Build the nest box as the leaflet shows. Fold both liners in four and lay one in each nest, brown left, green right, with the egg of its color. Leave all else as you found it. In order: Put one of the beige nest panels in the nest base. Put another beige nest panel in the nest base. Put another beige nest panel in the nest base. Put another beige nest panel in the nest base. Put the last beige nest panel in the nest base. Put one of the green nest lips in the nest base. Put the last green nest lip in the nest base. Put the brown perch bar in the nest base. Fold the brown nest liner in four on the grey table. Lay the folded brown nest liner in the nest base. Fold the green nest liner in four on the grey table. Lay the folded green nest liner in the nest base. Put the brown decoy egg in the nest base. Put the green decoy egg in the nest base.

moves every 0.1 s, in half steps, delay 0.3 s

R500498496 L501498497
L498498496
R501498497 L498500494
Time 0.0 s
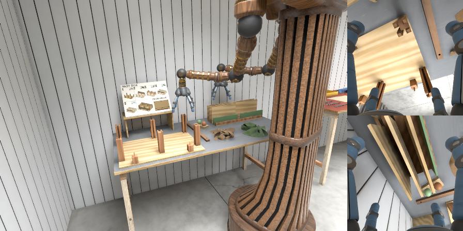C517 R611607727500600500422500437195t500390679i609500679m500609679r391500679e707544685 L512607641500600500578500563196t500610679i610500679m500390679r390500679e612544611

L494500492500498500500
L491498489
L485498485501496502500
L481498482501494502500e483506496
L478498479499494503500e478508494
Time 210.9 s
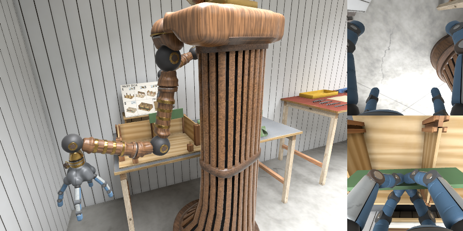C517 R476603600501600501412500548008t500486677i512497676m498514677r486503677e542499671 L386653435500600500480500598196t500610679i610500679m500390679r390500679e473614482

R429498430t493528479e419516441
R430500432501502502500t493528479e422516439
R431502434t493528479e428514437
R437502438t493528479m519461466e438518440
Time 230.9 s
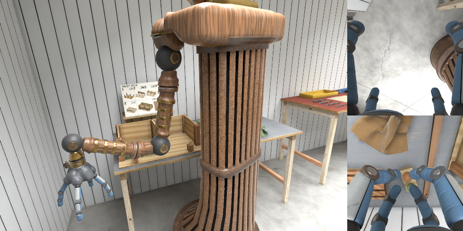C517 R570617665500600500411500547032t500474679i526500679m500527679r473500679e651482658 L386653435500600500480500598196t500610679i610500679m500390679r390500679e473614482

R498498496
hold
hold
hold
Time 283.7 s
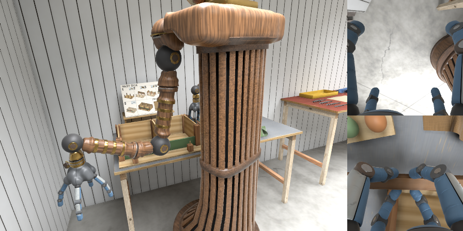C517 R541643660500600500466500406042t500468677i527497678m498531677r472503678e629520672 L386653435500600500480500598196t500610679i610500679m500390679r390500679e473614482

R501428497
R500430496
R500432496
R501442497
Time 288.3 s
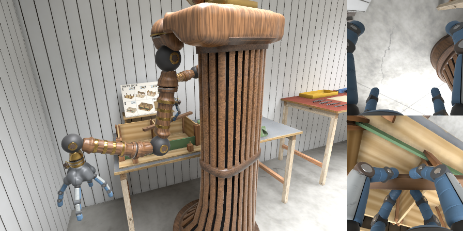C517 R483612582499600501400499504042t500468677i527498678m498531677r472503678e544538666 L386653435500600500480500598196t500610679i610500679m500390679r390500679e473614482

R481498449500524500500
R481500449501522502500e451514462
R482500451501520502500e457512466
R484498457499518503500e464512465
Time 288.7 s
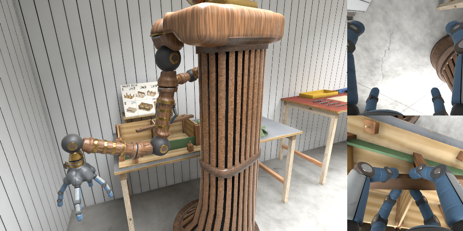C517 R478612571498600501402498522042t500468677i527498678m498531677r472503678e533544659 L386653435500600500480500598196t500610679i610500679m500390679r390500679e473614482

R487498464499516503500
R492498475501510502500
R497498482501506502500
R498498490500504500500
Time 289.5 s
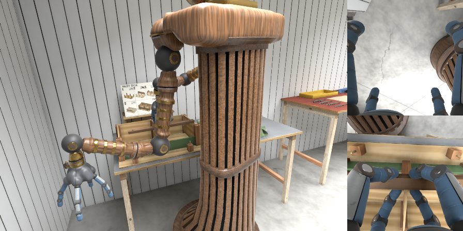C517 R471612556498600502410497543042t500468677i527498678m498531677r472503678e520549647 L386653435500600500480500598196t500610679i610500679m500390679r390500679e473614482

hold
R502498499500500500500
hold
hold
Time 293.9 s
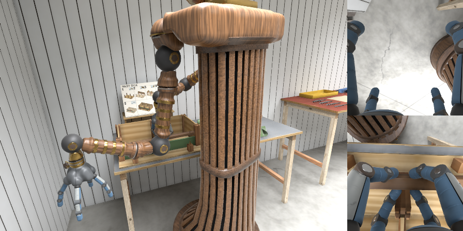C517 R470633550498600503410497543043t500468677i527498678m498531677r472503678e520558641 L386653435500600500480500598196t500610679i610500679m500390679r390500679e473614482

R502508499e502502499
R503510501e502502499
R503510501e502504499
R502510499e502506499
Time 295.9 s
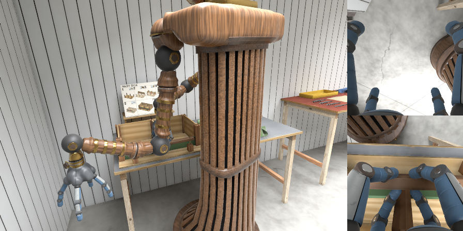C517 R470644552498600503410497543043t500468677i527498678m498531677r472503678e523562640 L386653435500600500480500598196t500610679i610500679m500390679r390500679e473614482

Rt499507497
R504498500t499507497
Rt499507497
Rt499507497
Rt499508497
Rt499508497
Rt499508497
R502500499t499507497
R502504499t499507497
R502504499t499508497
R503504501t499508497
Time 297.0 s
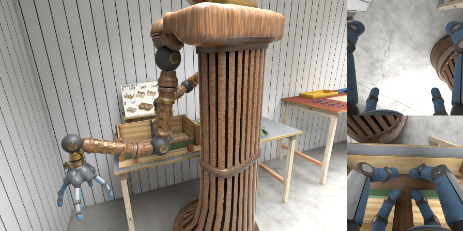C517 R470644552498600503410497543042t500468677i527498678m498531677r472503678e523562640 L386653435500600500480500598196t500610679i610500679m500390679r390500679e473614482

R503504501t499508497
R502504499t499508496
R502504499t499508496
R502504499t499508496
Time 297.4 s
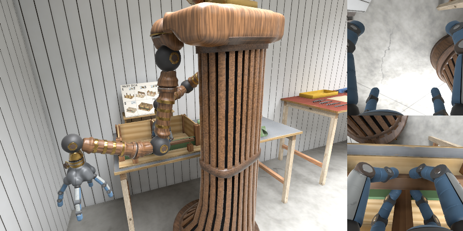C517 R470645552498600503410497543042t500468678i527498678m498531677r472503678e523563640 L386653435500600500480500598196t500610679i610500679m500390679r390500679e473614482

R503502501t499507497
R503502501t499507497
R502504499t499508497
R504504498t499508496
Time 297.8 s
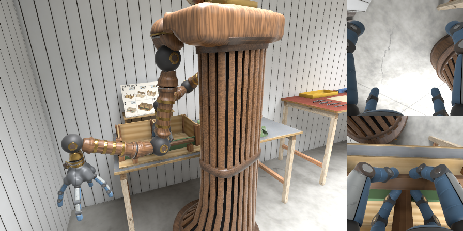C517 R470647552498600503410497543042t500468677i527498678m498531677r472503678e523563639 L386653435500600500480500598196t500610679i610500679m500390679r390500679e473614482

R504502498t499508496
R502502499t499508496
R502504499t499508497
R502504499t499508497
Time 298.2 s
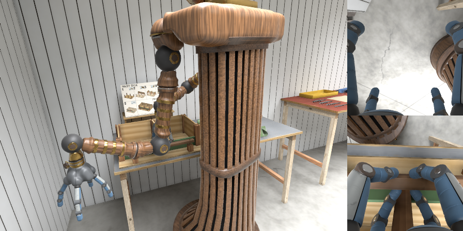C517 R470648552498600503410497543042t500468678i527498678m498531677r472503678e524564639 L386653435500600500480500598196t500610679i610500679m500390679r390500679e473614482

R503504501t499508497
R504504500t499508496
R504502498t499508496
R502502499t499508496
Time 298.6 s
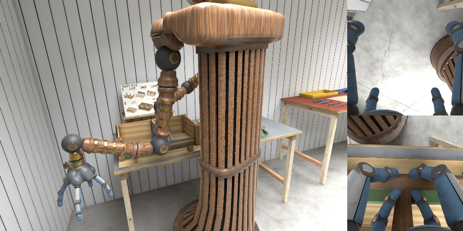C517 R470649552498600503410497543042t500468678i527498678m498531677r472503678e524564639 L386653435500600500480500598196t500610679i610500679m500390679r390500679e473614482

R503504501t499508496
R503504501t499508496
R503504501t499508497
R502504499t499508497
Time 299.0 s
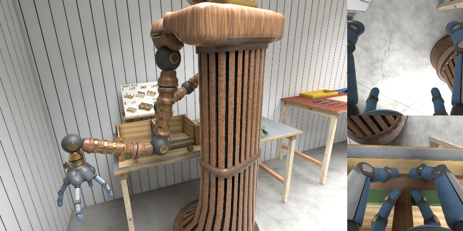C517 R470650552498600503410497543042t500468677i527498678m498531677r472503678e524565639 L386653435500600500480500598196t500610679i610500679m500390679r390500679e473614482

R502504499t499508497e496496502
R504502498t499508496
R504502500t499508496
R504504500t498508496
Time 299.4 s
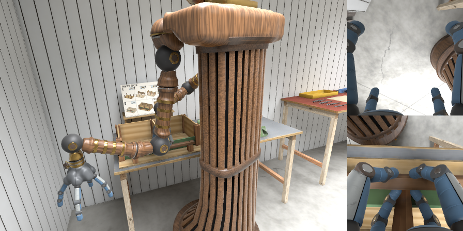C517 R470651552498600502410497543042t500468678i527498678m498531677r472503678e524566639 L386653435500600500480500598196t500610679i610500679m500390679r390500679e473614482

R502504499t498508496
R502504499t498508496
Rt498508497
R502498499t499507497
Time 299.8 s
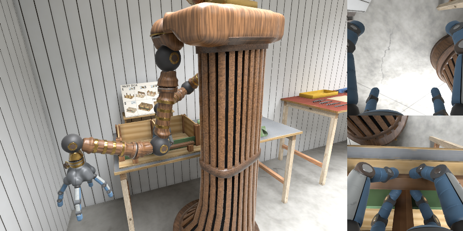C517 R470653552498600503410497543042t500469677i527498678m498531677r472503678e524565639 L386653435500600500480500598196t500610679i610500679m500390679r390500679e473614482

Rt499507497
Rt498508496
Rt499508496
Rt499508496
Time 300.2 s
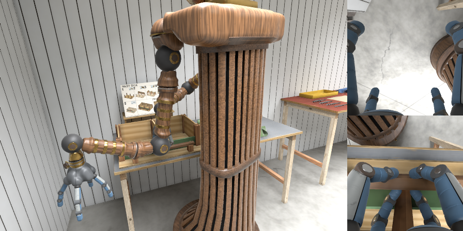C517 R470652552498600502410497543042t500468677i527498678m498531677r472503678e524565639 L386653435500600500480500598196t500610679i610500679m500390679r390500679e473614482

Rt499508497
Rt499507497i486509493m508491496r515491492
R503500501t499504498i493504497m504496498r507496497
Rt500500499i500501500m501500500r500499500
Rt500499500i501500500m500501500r499499500
Rt500498500i502501500m501502500r499499500
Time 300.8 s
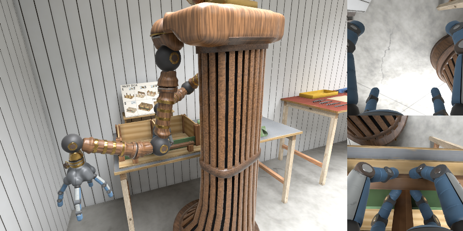C517 R470653552498600502410497543042t500468677i527497678m498531677r472503678e524565638 L386653435500600500480500598196t500610679i610500679m500390679r390500679e473614482

Rt500498500i502501500m501502500r498499500
Rt500497500i504501500m501503500r497499500
Rt500490501i514502500m502510501r487497500
Rr488497500
Rt500495501i509502501m502506501r492498500
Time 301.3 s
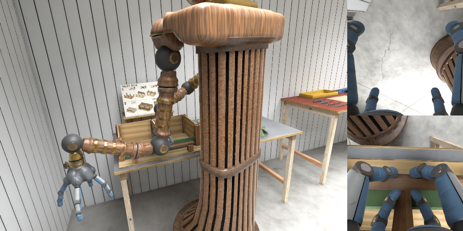C517 R470653552498600502410497543048t500466677i529497678m497534677r469504678e524565639 L386653435500600500480500598196t500610679i610500679m500390679r390500679e473614482

Rt500500501
R502496499
R504492498
R504486498r500499501
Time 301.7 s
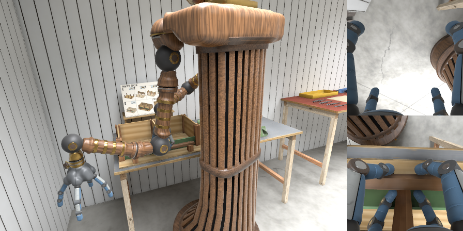C517 R470653552498600503410497543065t500457678i542499678m499542678r458501678e524565639 L386653435500600500480500598196t500610679i610500679m500390679r390500679e473614482

R502478499
R503468497
R506464493
R505456491
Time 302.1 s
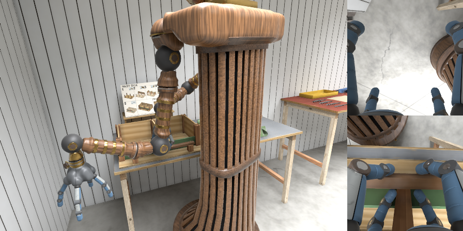C517 R470651552498600502410497543064t500458679i543500679m500542678r458501679e524565639 L386653435500600500480500598196t500610679i610500679m500390679r390500679e473614482

R504446494e484478504
R504436494e483472507
R503430497e483470507
R504426498e484470509
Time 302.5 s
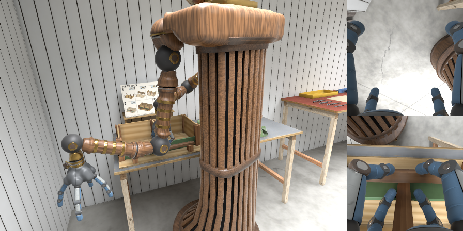C517 R470643551498600502410497543064t500458679i542500679m500542678r458500679e523563639 L386653435500600500480500598196t500610679i610500679m500390679r390500679e473614482

R503424501e484470509
R505426507e489472509
R509428511e493470514
R514432518e500470520
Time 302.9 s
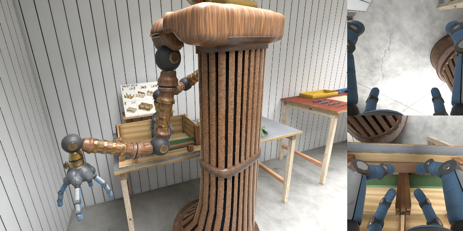C517 R470628550498600502410497543064t500458679i542500679m500542678r458500679e520557641 L386653435500600500480500598196t500610679i610500679m500390679r390500679e473614482

R516438523e506472524
R516452522e505470522
R513470514e499468518
R507486506e496474510
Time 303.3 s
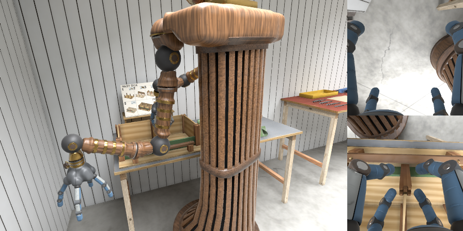C517 R472613553498600502410497543064t500458679i542500679m500542678r458500679e518550645 L386653435500600500480500598196t500610679i610500679m500390679r390500679e473614482

R503494501
R502498499
hold
hold
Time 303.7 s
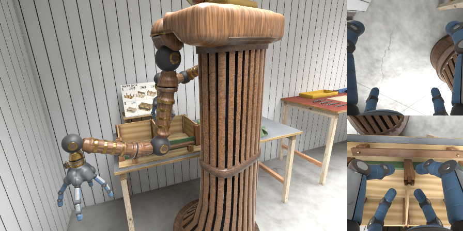C517 R474605556498600502410497543064t500458679i542500679m500542678r458500679e519544648 L386653435500600500480500598196t500610679i610500679m500390679r390500679e473614482

R504494500 L503492501
R504482500e501482502 L502480499e497482499
R502466499e500464500 L502464499e497464499
R502452499e500456500 L504452498e497456499
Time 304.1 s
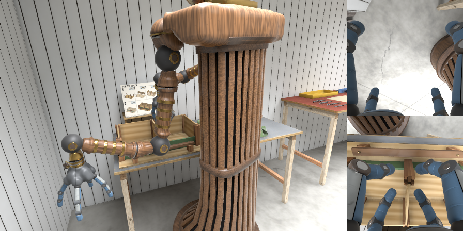C517 R474605556498600502410497543064t500458679i542500679m500542678r458500679e519544648 L386653435500600500480500598196t500610679i610500679m500390679r390500679e473614482

R504446498e498456501 L504446500e495458498
R504452500e500458500 L502452499e495460498
R503458501e500460500 L502456499e497460497
R502462499e500460500 L503460501e497460499
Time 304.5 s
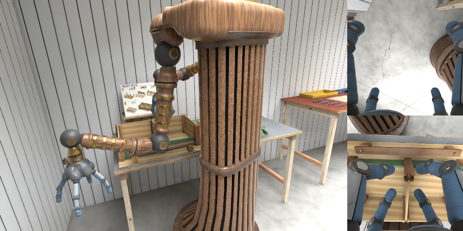C517 R474598556498600502410497543064t500458679i542500679m500542678r458500679e519537648 L386646435500600500480500598196t500610679i610500679m500390679r390500679e473608482

R502464499e500462500 L503462501e500460500
R504474498e504466498 L502472499e501460502
R504488498
hold
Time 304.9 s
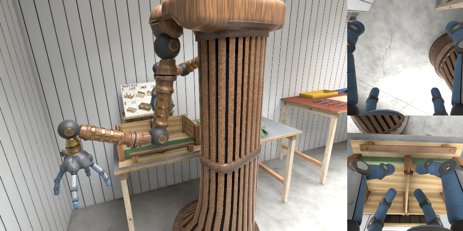C517 R474588556498600502410497543064t500458679i542500679m500542678r458500679e518528649 L386636435500600500480500598196t500610679i610500679m500390679r390500679e473599482

hold
R503496501
hold
hold
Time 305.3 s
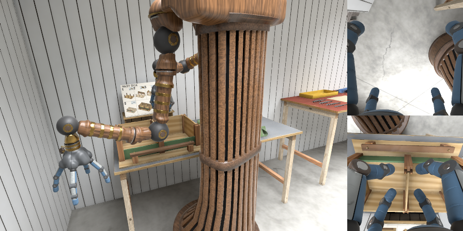C517 R474585556498600502410497543064t500458679i542500679m500542678r458500679e519524648 L386633435500600500480500598196t500610679i610500679m500390679r390500679e473594482

B497496498
B492489494
B487481490
B483474486
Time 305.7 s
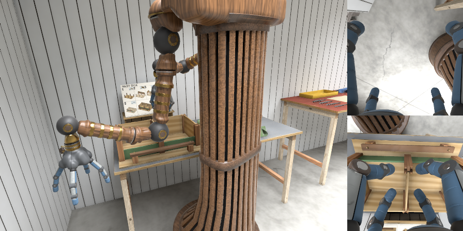C517 R474585556498600503410497544064t500458679i542500679m500542678r458500679e520524648 L386633435500600500480500598196t500610679i610500679m500390679r390500679e474594483

B478467482
B473461479
B470457477
B467453475
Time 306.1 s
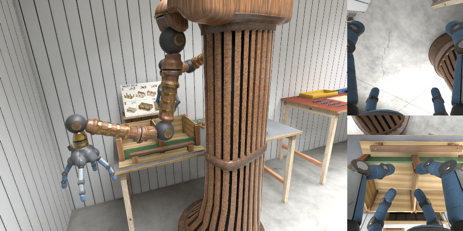C517 R486585560498600503412497547064t500458679i542500679m500542678r458500679e532524650 L394633441500600500484500599196t500610679i610500679m500390679r390500679e482594485

B464449472
B462446470
B461445469
B460444469
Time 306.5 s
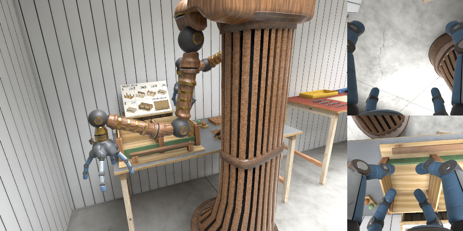C517 R514585566499600503415497553064t500458679i542500679m500542678r458500679e564524652 L413633454500600500491500600196t500610679i610500679m500390679r390500679e502594491

B460444469
B461445470
B463447471
B465449473
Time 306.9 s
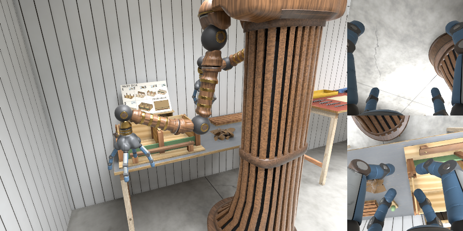C517 R549585570499600503421497561064t500458679i542500679m500542678r458500679e606524652 L438633469500600500500500600196t500610679i610500679m500390679r390500679e530594497

B468453475
B471458477
B475464480
B479470483
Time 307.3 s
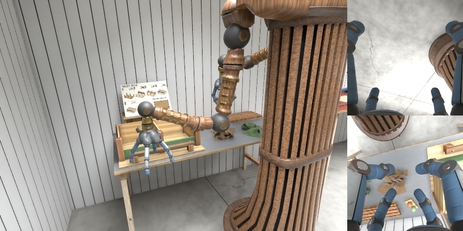C517 R582585571499600503426497567064t500458679i542500679m500542678r458500679e646524647 L463633480500600500509500600196t500610679i610500679m500390679r390500679e557594500

B483476487
B488483491
B494490495
hold
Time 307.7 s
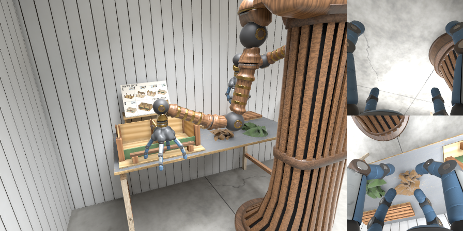C517 R603585570499600503430497572064t500458679i542500679m500542678r458500679e674524642 L479633486500600500515500599196t500610679i610500679m500390679r390500679e576594501

hold
hold
hold
hold
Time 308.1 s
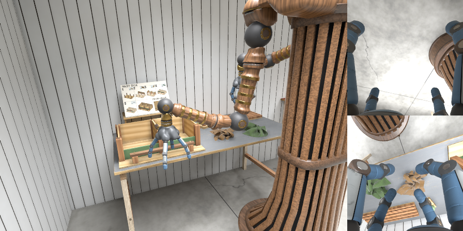C517 R608585570499600503431497572064t500458679i542500679m500542678r458500679e683524640 L483633488500600500516500599196t500610679i610500679m500390679r390500679e582594501

hold
hold
hold
hold
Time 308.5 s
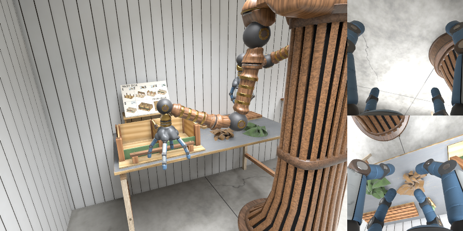C517 R608585570499600503431497572064t500458679i542500679m500542678r458500679e683524641 L483633488500600500516500599196t500610679i610500679m500390679r390500679e581594501

hold
R504498500t500495500i504500500m500504501r495500500
R507498501t500490500i510500500m500510501r490500500
R513500505t500485500i515500500m500515501r485500500
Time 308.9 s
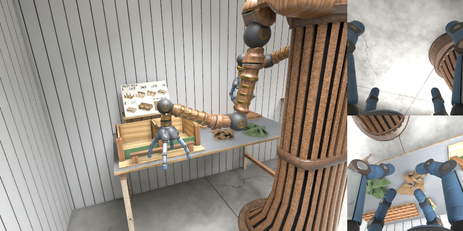C517 R608585570499600503431497572064t500458679i542500679m500542678r458500679e683524641 L483633488500600500516500599196t500610679i610500679m500390679r390500679e582594501

R520500511500498500500t500484500i517500500m500517500r483500500
R528500521500496500500t500483500i518500500m500518500r482500500
R536502528500496500500t500483500i518500500m500518500r482500500
R544502533498496501500t500483500i518500500m500518500r481500500
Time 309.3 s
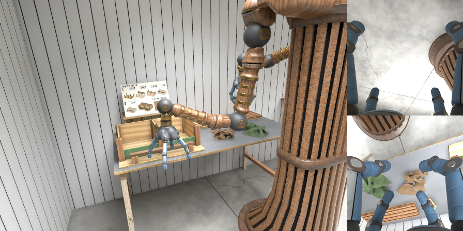C517 R610585571499600503431497572089t500445679i554500679m500554679r446500679e684524641 L483633488500600500516500599196t500610679i610500679m500390679r390500679e582594501

R550502535497496499500t500483500i518500500m500518500r481500500e564490518
R552502536499494498500t500483499i518500499m500518499r482500499
R551502539499494498500t500482499i518500499m500518499r482500499
R552504541499496498500t500484500i515500500m500515499r485500499
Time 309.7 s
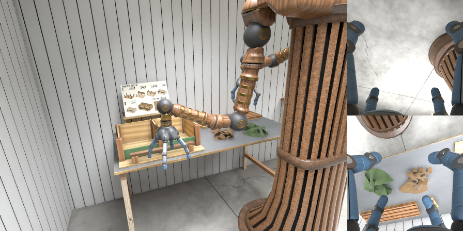C517 R617586578499600502429498570133t500423679i576500679m500576680r424500680e695524644 L483633488500600500516500599196t500610679i610500679m500390679r390500679e582594501

R552504541500496500500m500510500
R553502538500494500500e573482508
R553502538499494498500t500501500
R551502539499494498500
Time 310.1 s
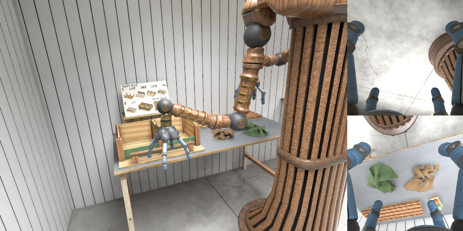C517 R628587587499600501426499567176t500401679i597500679m500597679r403500679e711522647 L483633488500600500516500599196t500610679i610500679m500390679r390500679e581594501

R551504539499496498500
R552506541499496498500
R551508539500494500500e573482493
R549512540500494500500e570480492
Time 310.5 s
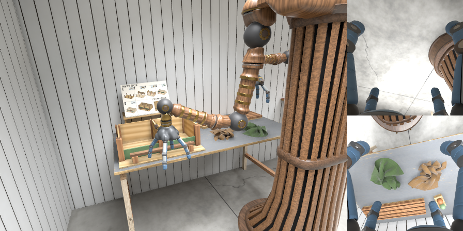C517 R639587596499600501423499563180t500400679i600500679m500600679r401500679e727519648 L483633488500600500516500599196t500610679i610500679m500390679r390500679e581594501

R549514540500494500500
R548514541500494500500
R548516541500494500500
R546518541500496500500
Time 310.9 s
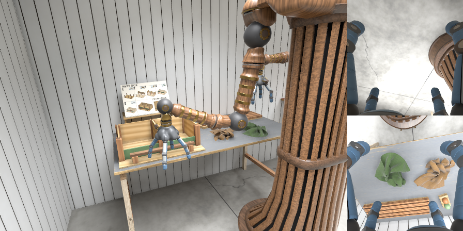C517 R650590605500600500420499560180t500401679i600500679m500600679r400500679e744515647 L483633488500600500516500599196t500610679i610500679m500390679r390500679e581594501

R548518543502496499500
R548516541502494499500e556478483
R548516541500494500500
R548518541500494500500
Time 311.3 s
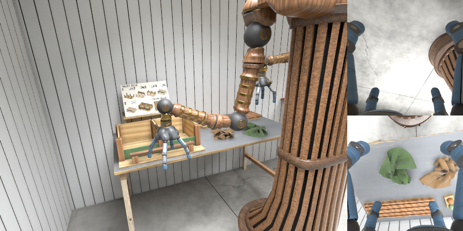C517 R660594615499600500418500557180t500401679i600500679m500600679r400500679e759513643 L483633488500600500516500599196t500610679i610500679m500390679r390500679e581594501

R548518541500494500500
R545516540500494500500
R544516538500494500500
R541514535502496499500e531482485
